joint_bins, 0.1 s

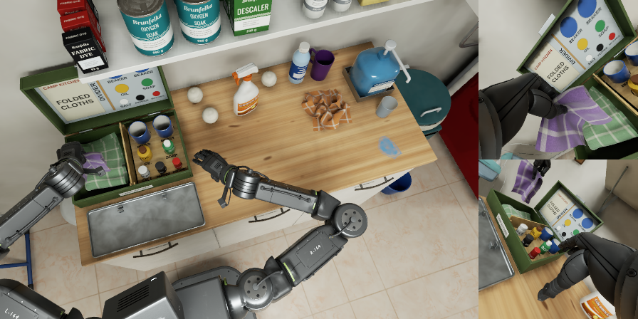R joints 82 77 -75 137 62 -45 38, 464 -172 1074, 30 19 -93, 78 51 36, 81, tips 13 -11 103, 18 89 104, 4 89 105, -11 90 102, -23 88 86. L joints 119 45 -104 108 64 -74 68, 584 178 1146, 20 9 -98, -98 -4 -21, 0, tips 13 -31 105, 18 -43 106, 4 -43 106, -11 -38 103, -23 -40 92. Torso joints 719. Base. Camera 91 -163 2077, 35 -11 -93, -29 -96 1

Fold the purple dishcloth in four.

128 128 128 128 128 128 128 255 128 128 128 128 128 128 128 128 128 128 128 128 128 128 128 128 128 128 128 128 128 128 0 128 128 128 128 128 128 128 128 128 128 128 128 128 128 128 128 129 131 128
